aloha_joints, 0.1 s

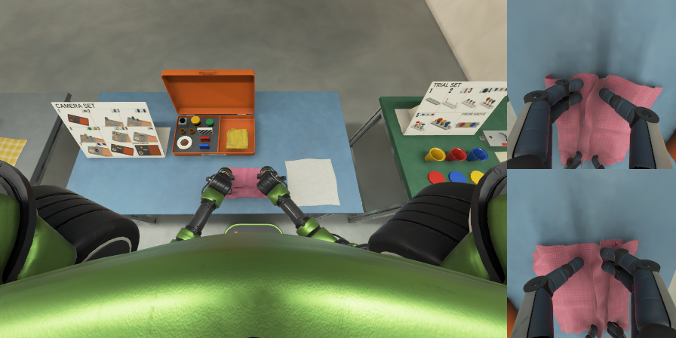R joints -36 -14 93 -29 -50 -130, 368 -61 15, -2 0 -100, -100 2 2, 24, tips 0 -20 143, 12 21 145, -12 22 145. L joints -23 -20 98 -20 -42 -147, 363 127 16, -1 -1 -100, 100 -1 -1, 23, tips 0 20 143, 12 -20 145, -12 -20 145. Torso joints 823. Base. Head 0 69. Camera 87 0 953, 36 0 -93, 0 -100 0
[-0.401, -0.349, 1.704, -0.357, -0.737, -2.561, 0.18, 0.000, 0.020, 0.143, 0.012, -0.020, 0.145, -0.012, -0.020, 0.145, -0.625, -0.247, 1.626, -0.508, -0.875, -2.271, 0.19, 0.000, -0.020, 0.143, 0.012, 0.021, 0.145, -0.012, 0.022, 0.145, 0.823, 0.000, 0.000, 0.000, 0.000, 1.199]

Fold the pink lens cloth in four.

[-0.401, -0.349, 1.702, -0.359, -0.734, -2.560, 0.22, 0.000, 0.023, 0.145, 0.012, -0.022, 0.147, -0.012, -0.022, 0.146, -0.622, -0.245, 1.621, -0.502, -0.875, -2.276, 0.26, 0.000, -0.025, 0.145, 0.012, 0.024, 0.146, -0.012, 0.025, 0.146, 0.823, 0.000, 0.000, 0.000, 0.000, 1.197]
